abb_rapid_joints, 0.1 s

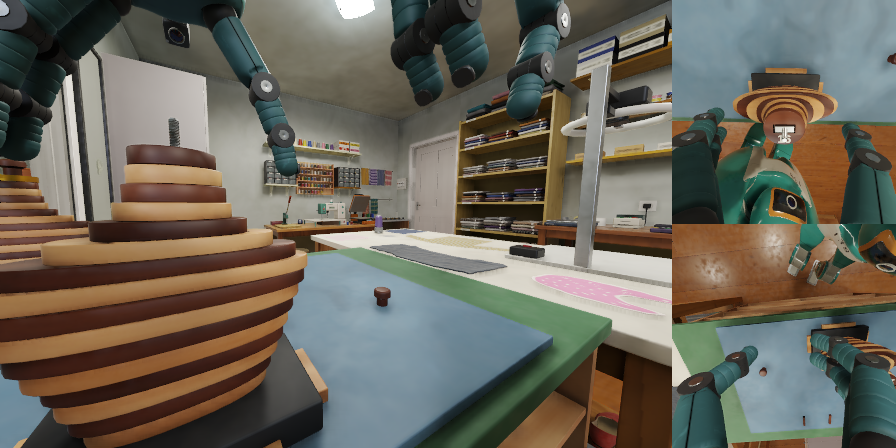R joints 130 63 -68 121 123 -95 -26, 332 -90 1106, 0 1 -100, -45 89 1, 58, tips 0 -38 145, 12 37 146, -12 37 147. L joints 121 63 -65 123 -62 97 27, 345 106 1072, -1 1 -100, 46 -89 -1, 126, tips 0 75 146, 12 -73 147, -12 -73 147. Torso joints 432. Base. Head 0 5. Camera 195 0 1033, 100 0 -9, 0 -100 0
T_ROB_R: MoveAbsJ [129.7,63.0,-68.3,121.3,123.4,-94.9,-25.8], vmax, fine, tool0;
T_ROB_R: g_MoveTo 57.5;
T_ROB_R: Set_thumb [0.0,-37.9,145.3];
T_ROB_R: Set_index [11.5,36.7,146.4];
T_ROB_R: Set_middle [-11.5,36.8,146.5];
T_ROB_L: MoveAbsJ [121.4,63.4,-65.3,123.2,-62.0,96.5,27.4], vmax, fine, tool0;
T_ROB_L: g_MoveTo 126.1;
T_ROB_L: Set_thumb [0.0,74.7,145.8];
T_ROB_L: Set_index [11.5,-73.1,147.0];
T_ROB_L: Set_middle [-11.5,-73.4,147.0];
Set_torso [432.5];
Set_base [0.0,0.0,0.0];
Set_head [0.0,5.0];

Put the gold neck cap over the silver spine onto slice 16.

T_ROB_R: g_MoveTo 57.8;
T_ROB_R: Set_thumb [0.0,-37.3,145.3];
T_ROB_R: Set_index [11.5,36.2,146.5];
T_ROB_R: Set_middle [-11.5,37.4,146.6];
T_ROB_L: MoveAbsJ [123.5,63.7,-63.9,120.4,-59.5,99.2,26.7], vmax, fine, tool0;
T_ROB_L: g_MoveTo 108.5;
T_ROB_L: Set_thumb [0.0,62.7,145.3];
T_ROB_L: Set_index [11.5,-61.9,146.6];
T_ROB_L: Set_middle [-11.5,-61.3,146.6];
Set_base [0.1,-0.2,0.0];
Set_head [0.0,5.2];
